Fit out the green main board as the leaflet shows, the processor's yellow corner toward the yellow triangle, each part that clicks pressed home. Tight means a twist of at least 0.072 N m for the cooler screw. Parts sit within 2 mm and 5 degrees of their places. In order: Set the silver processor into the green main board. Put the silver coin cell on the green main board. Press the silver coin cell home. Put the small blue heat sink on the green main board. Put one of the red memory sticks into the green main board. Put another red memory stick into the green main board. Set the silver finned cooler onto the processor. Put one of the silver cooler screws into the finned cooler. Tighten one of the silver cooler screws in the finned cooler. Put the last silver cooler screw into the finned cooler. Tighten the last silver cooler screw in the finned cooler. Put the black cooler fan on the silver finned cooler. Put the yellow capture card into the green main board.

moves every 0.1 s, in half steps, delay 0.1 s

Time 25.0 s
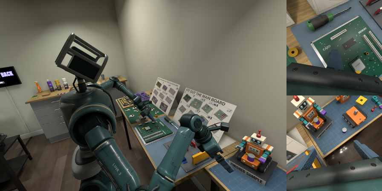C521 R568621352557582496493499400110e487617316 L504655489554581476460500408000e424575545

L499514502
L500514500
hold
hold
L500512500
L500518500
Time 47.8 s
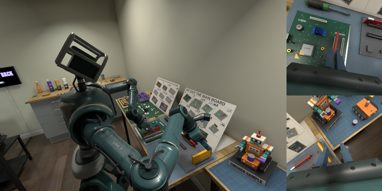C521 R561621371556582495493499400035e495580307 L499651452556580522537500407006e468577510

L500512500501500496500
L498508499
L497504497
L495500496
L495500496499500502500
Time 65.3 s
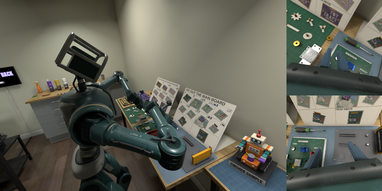C521 R530627432548580537561500421078e513588335 L497630500549575544567500425018e439563537

R446508597502468501500 L474478603500486500500e398500538
R446508597502468501500 L466478601500486500500e396504530
R445508595501468498500 L464478600502486501500e399510522
R445508595502466499500 L464480600502486501500e403514515
R444508597502466499500 L470480602500486500500
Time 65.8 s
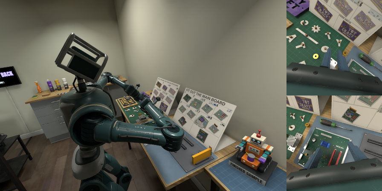C521 R515630458535579550582500443078e518592358 L489624528543575550575500434018e411563547

R444510597502466499500 L476482601500486500500
R443510594502464501500 L480484604502484501500
R445510593504464501500 L481484605502484499500
R448510589504464499500e485498569 L481484605502482499500
R448512583502464499500 L480488604500482500500
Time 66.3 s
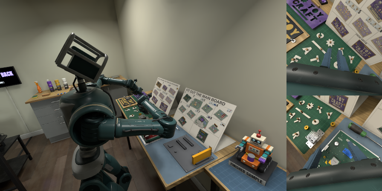C521 R500633485517578560596500473078e516594379 L483619556536575555584500446018e392568547

R452512578502462501500 L482492597500482500500
R455512573502462501500 L483498584502480501500
R459512565504464501500 L486504565502478501500
R463512558504464501500 L490510545502478499500
R468514549502462501500 L493510525501484498500e516490500
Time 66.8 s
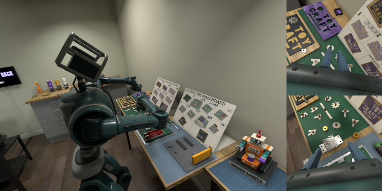C521 R487636505495577564600500508078e510594396 L478619579525575561593500462018e390569547

R472514542502462501500 L497506510500492500500
R476522535504470501500
R482536526502482501500
R491542518500492500500 L500500500
R496538507500496500500
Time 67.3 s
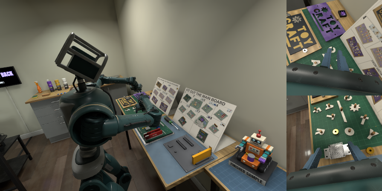C521 R481643515478576561594501533078e503597407 L478620581521575563595500468018e392568547

R499526502
hold
hold
hold
R500516500500502500500
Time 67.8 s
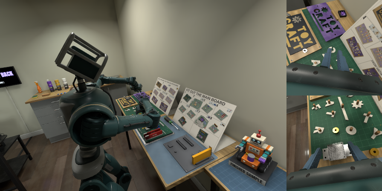C521 R480647516477576561594501535078e500600408 L478620581521575563595500468018e392568547

R500532500
R500534500502502501500
R500530500
R502528501
R500524500
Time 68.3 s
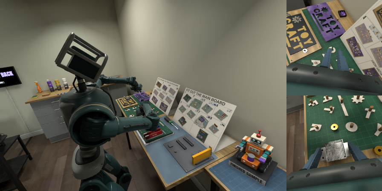C521 R481656516478575562594501533078e498605408 L478620581521575563595500468018e392568547

R500514500
hold
hold
hold
R498500499500500500460
R500500500500500500460
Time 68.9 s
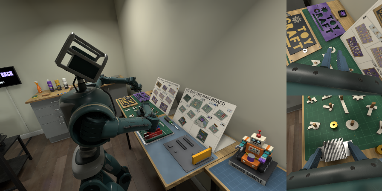C521 R481658516478575562594501533078e498605408 L478620581521575563595500468018e392568547

R500500500500500500460
R500498500500500500460
R500498500500500500490
R500500500500500500490
R500482500500500500490
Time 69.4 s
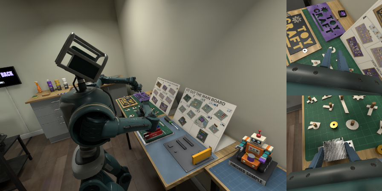C521 R480658516478576562594501533057e498605408 L478620581521575563595500468018e392568547

R500450500
R502436499500506500500
R504446495500516500500
R507462491500526500500
R508478486500534500500
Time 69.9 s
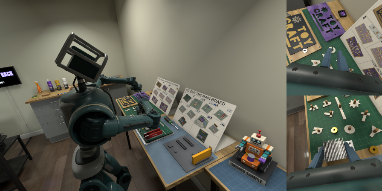C521 R481647515481576563596501528057e502600407 L478620581521575563595500468018e392568547

R510488480500538500500
R509490474500538500500
R510490470500536500500
R512492466500536500500
R513492462500538500500
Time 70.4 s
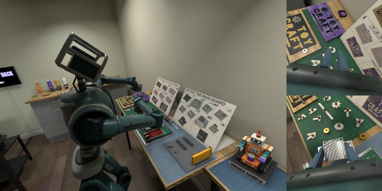C521 R484642508506576565600500491057e506598401 L478620581521575563595500468018e392568547

R513492460502538501500
R512492458502538501500
R512494456500538500500
R513496454500538500500
R513498454499538502500
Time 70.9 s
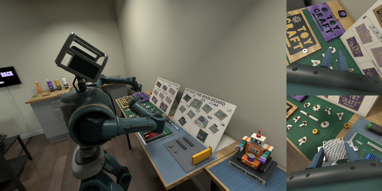C521 R487641498527575560591500460057e506601398 L478620581521575563595500468018e392568547

R513498454499536502500
R513500454498536499500
R512502456498538499500e501494504
R509502459500538500500e505476512
R509502461500536500500e506464516
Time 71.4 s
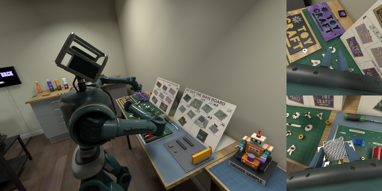C521 R490640485546575547572500430057e506604397 L478620581521575563595500468018e392568547

R509506461498536499500e505462518
R508508465498538499500e502462523
R506508471500538500500e496464528
R506512477499530502500e496466524
R505522483498518501500e495476517
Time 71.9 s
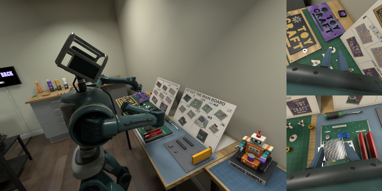C521 R492642475560575528543500410057e507594402 L478620581521575563595500468018e392568547

R503522490498508499500e497486510
R499510496500502500500e499494504
hold
hold
hold
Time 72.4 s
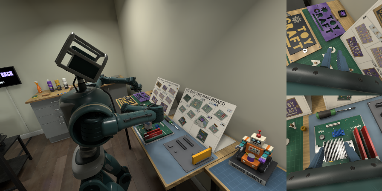C521 R493645473562575523535499406057e506590404 L478620581521575563595500468018e392568547

R499508502501500498500
R501516502502500499500
R499520502
R500518500
R498516499
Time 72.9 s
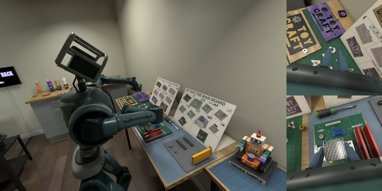C521 R493649473562575523535500406057e506592404 L478620581521575563595500468018e392568547

R500516500
hold
R500502500
hold
hold
R500500500500500500511
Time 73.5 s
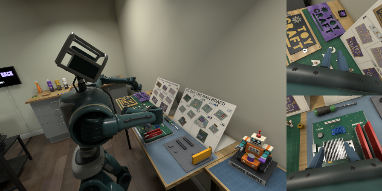C521 R493652473562575523535500406057e505594404 L478620581521575563595500468018e392568547

hold
hold
hold
R500488500
R501466498499498502500
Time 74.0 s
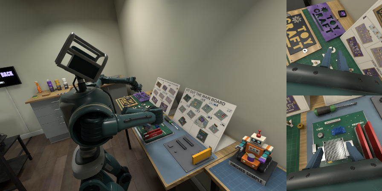C521 R493651473562575523535500406068e506593404 L478620581521575563595500468018e392568547

R509458490496490505500
R517468478492478512500
R529480464491472518500
R538486452491472518500
R548488441489472518500
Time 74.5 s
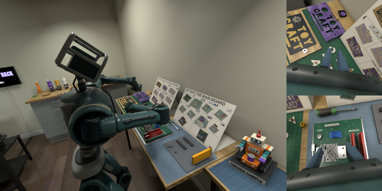C521 R499643466548583529552500415068e515586389 L478620581522575563595500468018e392568547

R554490432487470517500
R560494425488472515500e521470386
R563496422488474513500e512466389
R565498422488474513500
R565498422486474513500
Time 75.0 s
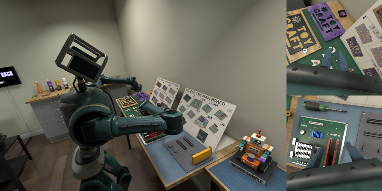C521 R513641447529591530571500429068e520579364 L478620581521575563595500468018e391568547

R565500421487476511500
R565502421485476508500
R565504421485476508500
R565506421485474510500
R568508419483474510500e488490461
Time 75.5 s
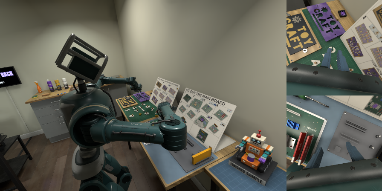C521 R531641426513596523585501448068e517575341 L478620581522575563595500468018e391569547

R567508421481472507500
R563512422482472505500
R560516427481470507500
R553516436479470507500
R544520446480472505500
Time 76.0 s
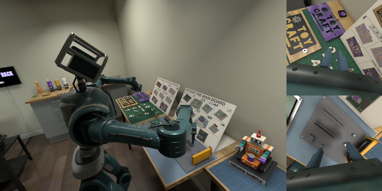C521 R548644404501600509596501472068e514575334 L478620581521575563595500468018e392568547

R532524461485478502500
R517530478
R507526489
hold
hold
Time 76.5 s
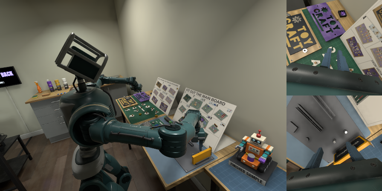C521 R554651397499600500599501484068e515577336 L478620581521575563595500468018e392568547

hold
hold
R501520502501500498460
R503540505501500498460
R501544504500500500460
R501534504500500500465
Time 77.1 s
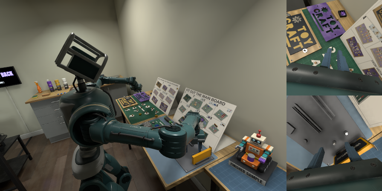C521 R554656397500600500599500484052e515580338 L478620581521575563595500468018e392568547

R499518502
hold
hold
hold
R501500498501500498478
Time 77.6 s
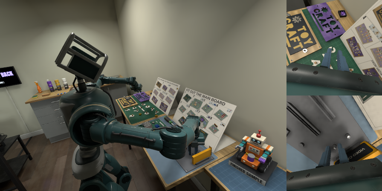C521 R554659398500600500599500484022e515581338 L478620581521575563595500468018e392568547

hold
R500500500500500500500
hold
R499496502
R497480503500494500500
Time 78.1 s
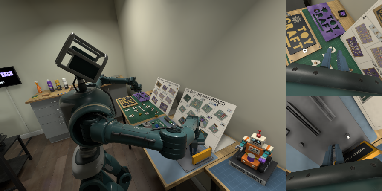C521 R554659398500600500599500484008e515581338 L478620581521575563595500468018e392568547

R491462510500488500500
R478460527500478500500e504476507
R465468542500468500500
R451474559499464502500
R439476570499466502500
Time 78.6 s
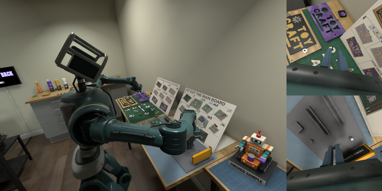C521 R550652403501600500600499500008e516577339 L478620581521575563595500468018e392568547

R435476578500468500500
R435478579500470500500
R433482579500472500500
R433486579500474500500
R433486579500474500500e508492571
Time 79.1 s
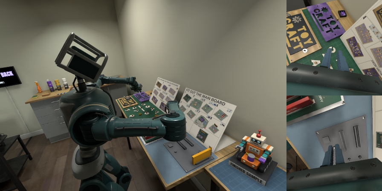C521 R532646424500600500595500530008e519575352 L478620581521575563595500468018e392568547

R433486579499476502500e502490575
R433488579499476502500e499496581
R434490581502476501500e495500579
R434492581502474501500e488498580
R433494579500474500500
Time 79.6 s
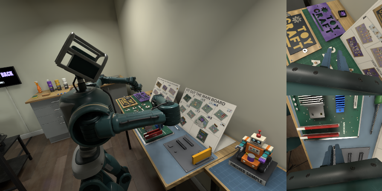C521 R514642446500600499586500551008e519574373 L478620581521575563595500468018e392568547

R433494579500474500500
R434496581502472501500
R434500581502468501500
R435502578501466498500
R442506569501466498500
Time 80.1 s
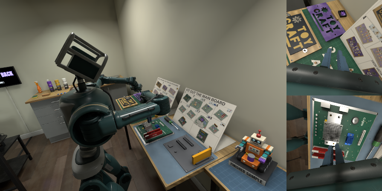C521 R496641469500600499569501572008e512574397 L478620581521575563595500468018e392568547

R451514559500468500500
R465530542502478501500
R480544526502490501500
R491542510
R498532501
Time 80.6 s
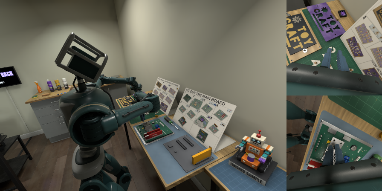C521 R484647483500600499550500586008e503579412 L478620581521575563595500468018e392568547

R500518500
hold
hold
hold
R498504501
R497510503502500501500
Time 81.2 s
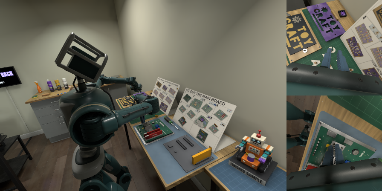C521 R484652483500600500550500586008e502582413 L478620581521575563595500468018e392568547

R497512503
R500510500
R500510500
R500510500
hold
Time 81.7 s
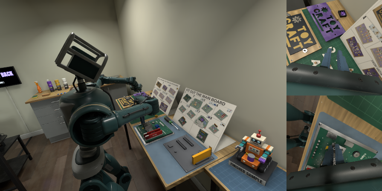C521 R483655483500600500550500586008e502583413 L478620581521575563595500468018e392568547

hold
hold
R500504500
R500510500500506500500
R500508500500544500500
R500506500500586500500
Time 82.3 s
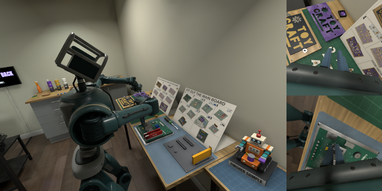C521 R483656483500600500552500586008e502584413 L478620581521575563595500468018e392568547

R500506500500604500500
R500504500502608501500
R498504499502608501500
R498504499500608500500
R498504499499608502500
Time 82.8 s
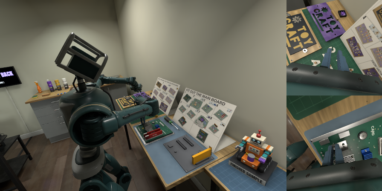C521 R484656483501600501599499512008e502584412 L478620581521575563595500468018e392568547

R498504499499610502500
R498504499499610502500
R498504499500608500500
R498504499500608500500
R496504501500608500500
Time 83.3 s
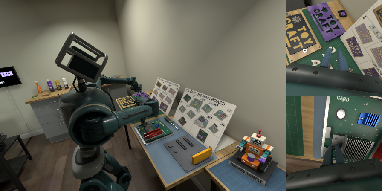C521 R484656483500600500562500422008e502585412 L478620581521575563595500468018e392568547

R496504501501608502500
R496504501501608502500
R496504501501608502500
R498504501500608500500
R498504501499608502500
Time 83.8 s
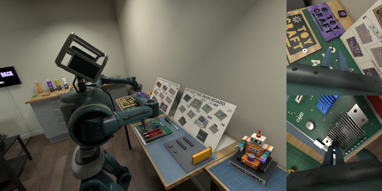C521 R484656483500600500457501409008e502587412 L478620581521575563595500468018e392568547

R497504503501602502500
R497504503502564501500
R497504503502524501500
hold
hold
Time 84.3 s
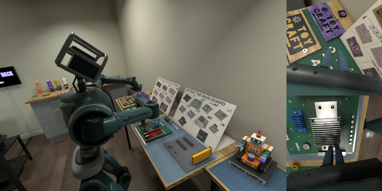C521 R484656483500600500414500448008e502588412 L478620581521575563595500468018e392568547

R497504503500500500510
R497504503500500500506
hold
hold
R500498500
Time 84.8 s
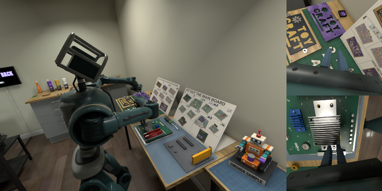C521 R483657483500600500414500449014e501588412 L478620581521575563595500468018e392568547

R501490498
R502482499500492500500
R502486499500456500500
R500496500500418500500
R500500500500400500500
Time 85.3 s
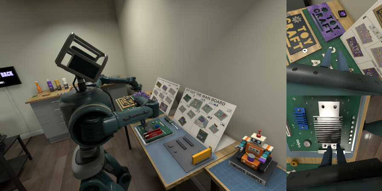C521 R484654483500600501428501431014e502586412 L478620581521575563595500468018e392568547

R500500500500398500500
R500500500500398500500
R500500500500396500500
R500500500500396500500
R500500500501398498500
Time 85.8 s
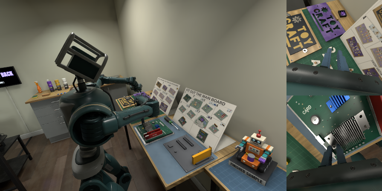C521 R483654483500600501507501400014e502585412 L478620581521575563595500468018e392568547

R500500500501398498500
R500500500498396499500
R500500500498396499500
R500500500500396500500
R500500500500396500500
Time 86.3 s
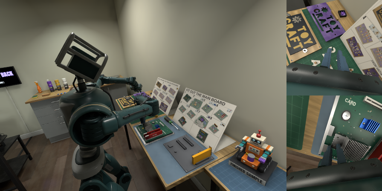C521 R483654483500600500591500458014e502584412 L478620581521575563595500468018e392568547

R500500500500398500500
R500500500500398500500
R500500500500396500500
R500500500500396500500
R500500500500398500500
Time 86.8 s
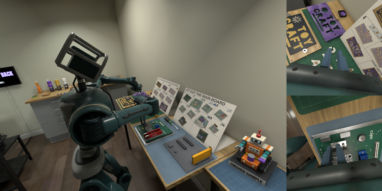C521 R483654483500600500590500543014e502583412 L478620581521575563595500468018e392568547

R500500500500398500500
R500500500500396500500
R500500500500396500500
R500500500500398500500
R500500500500398500500
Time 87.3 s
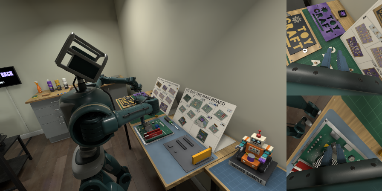C521 R483654483500600501505499600014e502582412 L478620581521575563595500468018e392568547

R500500500500396500500
R500500500500396500500
R500500500501396498500
R500500500501398498500
R500500500498398499500
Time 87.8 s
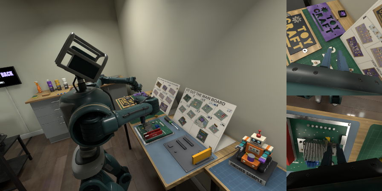C521 R483654483500600501426499568014e502582412 L478620581521575563595500468018e392568547

R500500500498396499500
R500502500500404500500
R500510500500440500500
R500516500500478500500
R500512500
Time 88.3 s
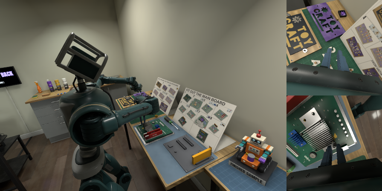C521 R483655483500600500401500489014e502583413 L478620581521575563595500468018e392568547

hold
hold
hold
R500500500500500500486
hold
hold
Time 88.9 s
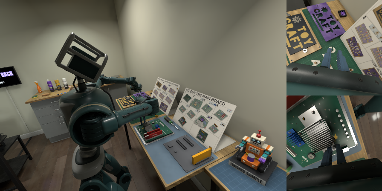C521 R484656483500600501401500489009e502583413 L478620581521575563595500468018e392568547

hold
R500500500500524500500
R500500500500566500500
R500500500500594500500
R500500500500602500500
